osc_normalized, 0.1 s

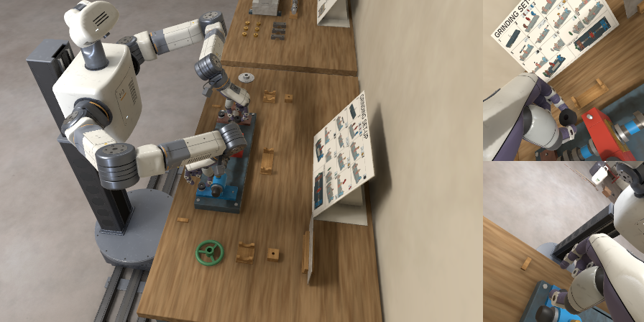R 446 -280 182, 0 0 -100, -100 1 0, 22, tips 15 21 124, 15 72 125, 6 44 74, -10 40 66, -21 39 60. L 528 16 211, -1 0 -100, -100 3 1, 11, tips 15 -28 124, 15 -63 125, 6 -45 62, -10 -43 56, -22 -42 51. Base. Camera 691 -1043 1145, -10 67 -74, 99 14 0

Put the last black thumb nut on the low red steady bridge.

[0.000, 0.000, 0.000, 0.000, 0.000, 0.000, 0.55, 0.000, 0.000, 0.000, 0.000, 0.000, 0.000, 0.000, 0.000, 0.000, 0.000, 0.000, 0.000, 0.000, 0.000, 0.000, 0.004, -0.013, -0.068, 0.000, 0.000, 0.000, 1.00, 0.000, 0.000, 0.000, 0.000, 0.000, 0.000, 0.000, 0.000, 0.000, 0.000, 0.000, 0.000, 0.000, 0.000, 0.000, 0.000, 0.000, 0.000]
